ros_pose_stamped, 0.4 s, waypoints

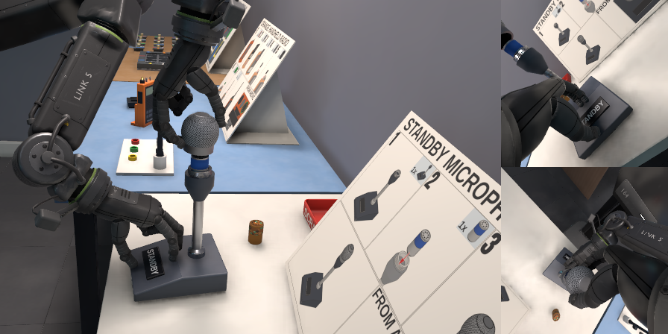R 473 -3 229, 44 3 -90, -89 -9 -44, 45, tips 12 10 105, 19 68 105, 6 68 105, -8 36 47, -18 35 42. L 412 -12 37, 27 4 -96, -96 3 -26, 45, tips 13 -11 104, 19 -68 105, 6 -68 105, -8 -34 55, -18 -33 50. Base. Camera 427 -625 448, 17 90 -40, 98 -15 8
right_pose: {position: {x: 0.4727, y: -0.0027, z: 0.2287}, orientation: {x: -0.722, y: 0.654, z: -0.155, w: 0.164}}
right_gripper: {position: 0.0454}
right_thumb: {thumb_x: 0.0125, thumb_y: 0.0101, thumb_z: 0.1045}
right_index: {index_x: 0.0194, index_y: 0.0683, index_z: 0.1050}
right_middle: {middle_x: 0.0060, middle_y: 0.0679, middle_z: 0.1053}
right_ring: {ring_x: -0.0083, ring_y: 0.0363, ring_z: 0.0468}
right_little: {little_x: -0.0183, little_y: 0.0351, little_z: 0.0425}
left_pose: {position: {x: 0.4125, y: -0.0116, z: 0.0366}, orientation: {x: -0.691, y: 0.710, z: -0.080, w: 0.109}}
left_gripper: {position: 0.0449}
left_thumb: {thumb_x: 0.0126, thumb_y: -0.0106, thumb_z: 0.1042}
left_index: {index_x: 0.0194, index_y: -0.0684, index_z: 0.1051}
left_middle: {middle_x: 0.0055, middle_y: -0.0679, middle_z: 0.1046}
left_ring: {ring_x: -0.0085, ring_y: -0.0342, ring_z: 0.0551}
left_little: {little_x: -0.0182, little_y: -0.0330, little_z: 0.0497}
base: {forward: 0.0000, left: 0.0000, turn_left: 0.000}

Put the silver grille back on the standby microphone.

right_pose: {position: {x: 0.4754, y: -0.0036, z: 0.2280}, orientation: {x: -0.722, y: 0.654, z: -0.155, w: 0.164}}
right_gripper: {position: 0.0300}
right_thumb: {thumb_x: 0.0127, thumb_y: 0.0211, thumb_z: 0.1035}
right_index: {index_x: 0.0192, index_y: 0.0625, index_z: 0.1052}
right_middle: {middle_x: 0.0061, middle_y: 0.0637, middle_z: 0.1045}
right_ring: {ring_x: -0.0085, ring_y: 0.0359, ring_z: 0.0463}
right_little: {little_x: -0.0180, little_y: 0.0351, little_z: 0.0424}
left_pose: {position: {x: 0.4134, y: -0.0115, z: 0.0320}, orientation: {x: -0.692, y: 0.710, z: -0.075, w: 0.106}}
left_gripper: {position: 0.0433}
left_thumb: {thumb_x: 0.0126, thumb_y: -0.0113, thumb_z: 0.1052}
left_index: {index_x: 0.0203, index_y: -0.0666, index_z: 0.1052}
left_middle: {middle_x: 0.0055, middle_y: -0.0678, middle_z: 0.1056}
left_ring: {ring_x: -0.0085, ring_y: -0.0343, ring_z: 0.0547}
left_little: {little_x: -0.0179, little_y: -0.0331, little_z: 0.0490}
base: {forward: 0.0000, left: 0.0001, turn_left: 0.000}
